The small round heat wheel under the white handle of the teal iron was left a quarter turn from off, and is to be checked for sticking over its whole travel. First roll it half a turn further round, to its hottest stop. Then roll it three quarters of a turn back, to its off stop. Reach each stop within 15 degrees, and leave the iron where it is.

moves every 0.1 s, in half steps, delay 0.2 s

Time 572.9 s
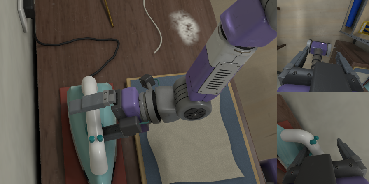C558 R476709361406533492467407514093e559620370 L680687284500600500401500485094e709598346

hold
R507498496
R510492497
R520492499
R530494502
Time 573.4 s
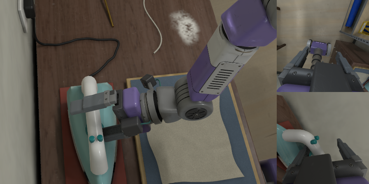C558 R477709361406534492465407514094e560619370 L680687284500600500401500485094e709598346

R550494505
R567486507
R579474508e525462509
R579464508e532454513
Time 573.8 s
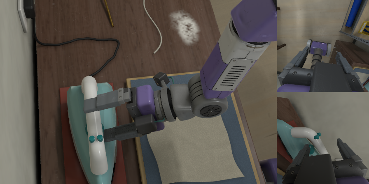C558 R487707362406534491465407514094e563615370 L680687284500600500401500485094e709598346

R569460506
R555462505
R529474503
R508490502
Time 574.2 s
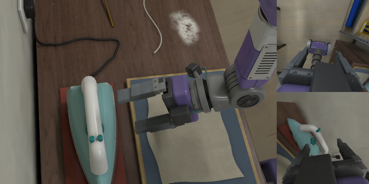C558 R502699363406534491465407514094e570605372 L680687284500600500401500485094e709598346

hold
hold
hold
hold
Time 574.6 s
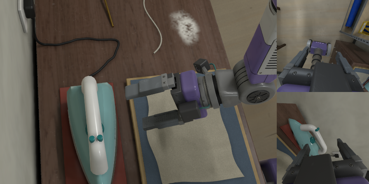C558 R503698363406534491465407514094e571604372 L680687284500600500401500485094e709598346

hold
hold
hold
hold
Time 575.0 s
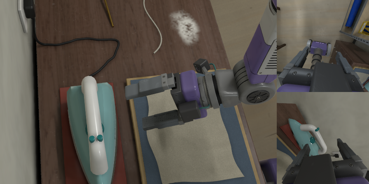C558 R503698363406534491465407514094e571604372 L680687284500600500401500485094e709598346

hold
hold
hold
hold
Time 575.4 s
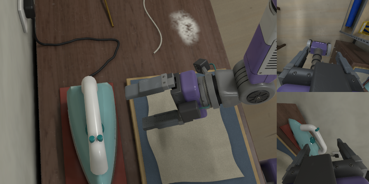C558 R503698363406534491465407514094e571604372 L680687284500600500401500485094e709598346

done
